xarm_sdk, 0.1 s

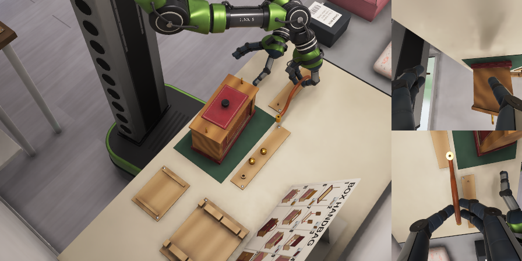R 545 68 935, 0 0 -100, -97 23 0, 6, tips 0 -11 145, 12 11 147, -12 12 146. L 345 97 841, -45 -73 -52, 83 -55 5, 120, tips 0 69 145, 12 -68 147, -12 -68 147. Base. Camera 736 -769 2039, -30 41 -86, 85 53 -4
right.set_servo_cartesian([544.8, 68.4, 935.4, -180.0, 0.2, -103.3])
right.set_gripper_position(42)
right.move_thumb(0.0, -11.5, 144.9)
right.move_index(11.5, 11.4, 146.7)
right.move_middle(-11.5, 12.3, 146.2)
left.set_servo_cartesian([344.9, 97.4, 841.3, 175.0, 58.8, 52.2])
left.set_gripper_position(806)
left.move_thumb(0.0, 68.9, 145.4)
left.move_index(11.5, -67.8, 146.6)
left.move_middle(-11.5, -67.5, 146.5)
base.move(0.0, 0.0, 0.0)

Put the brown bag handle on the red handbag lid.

right.set_servo_cartesian([544.6, 67.3, 936.0, -180.0, 0.4, -103.2])
right.set_gripper_position(0)
right.move_thumb(0.0, -3.0, 141.0)
right.move_index(11.5, 2.8, 143.7)
right.move_middle(-11.5, 6.4, 144.2)
left.set_servo_cartesian([345.0, 96.2, 841.3, 175.2, 58.7, 52.4])
left.set_gripper_position(808)
left.move_thumb(0.0, 69.2, 145.3)
left.move_index(11.5, -68.2, 146.5)
left.move_middle(-11.5, -67.9, 146.4)
base.move(11.4, -28.3, -0.1)
